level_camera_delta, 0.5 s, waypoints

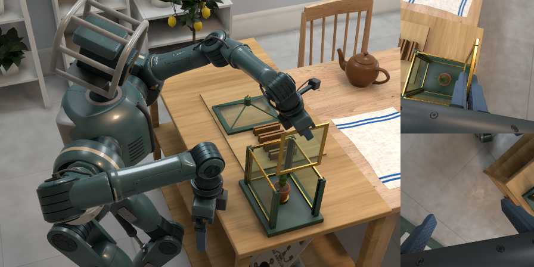R 14 986 811, 0 100 0, 19 0 98, 110. L 292 972 1117, 46 87 17, 33 1 -94, 5. Base. Camera 1321, 0 66 75, 100 0 0

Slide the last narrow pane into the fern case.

R500499500 L504513471499502499495 B500500500
